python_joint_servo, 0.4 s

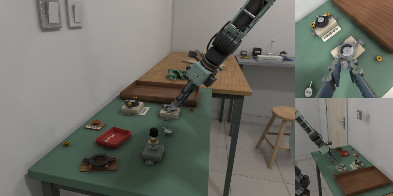R joints 81 35 44 128 -133 6 -82, 450 -292 77, 54 -13 -83, -26 -96 -2, 19. Torso joints 333. Camera 208 522 388, 40 -85 -34, -90 -43 1
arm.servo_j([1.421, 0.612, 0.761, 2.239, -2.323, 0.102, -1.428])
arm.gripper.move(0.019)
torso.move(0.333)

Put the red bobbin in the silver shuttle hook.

arm.servo_j([1.194, 0.642, 0.544, 2.067, -2.257, -0.002, -1.446])
arm.gripper.move(0.014)
